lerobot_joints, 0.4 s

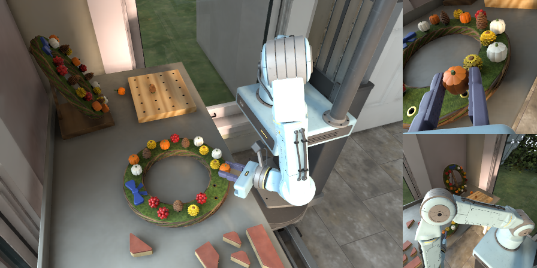R joints -51 60 17 113 -112 121 -45, 380 264 65, 63 -76 -16, -77 -64 0, 29. Torso joints 514. Base. Camera 644 758 724, -25 -68 -69, -94 34 0
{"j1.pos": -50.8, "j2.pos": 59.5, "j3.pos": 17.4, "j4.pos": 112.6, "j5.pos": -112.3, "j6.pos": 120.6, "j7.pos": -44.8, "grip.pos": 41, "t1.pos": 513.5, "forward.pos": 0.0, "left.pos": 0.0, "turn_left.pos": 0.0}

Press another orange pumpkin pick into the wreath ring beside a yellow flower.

{"j1.pos": -50.8, "j2.pos": 61.0, "j3.pos": 17.2, "j4.pos": 111.9, "j5.pos": -112.5, "j6.pos": 120.2, "j7.pos": -43.8, "grip.pos": 0, "t1.pos": 513.5, "forward.pos": 0.0, "left.pos": 0.1, "turn_left.pos": 0.0}
